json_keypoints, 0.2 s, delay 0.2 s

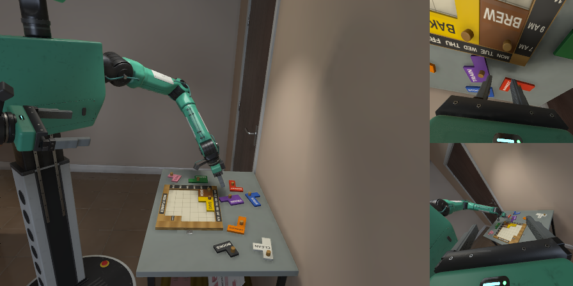R 411 -87 519, 11 98 -18, 94 -16 -30, 110. L 391 622 66, 29 27 -92, -70 71 -1, 42. Base. Camera 1020 -366 727, -54 77 -36, 80 60 7
{"right": {"points": [397.7, -204.2, 539.6, 349.4, -76.5, 538.1, 471.7, -96.9, 499.1]}, "left": {"points": [355.5, 589.4, 175.9, 368.9, 644.4, 65.7, 412.3, 600.2, 66.3]}, "base": [0.0, 0.0, 0.000]}

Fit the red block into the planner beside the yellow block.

{"right": {"points": [397.7, -204.3, 539.5, 349.4, -76.7, 538.1, 471.8, -97.0, 499.1]}, "left": {"points": [344.4, 636.6, 176.4, 374.9, 684.6, 66.3, 402.7, 629.3, 67.3]}}
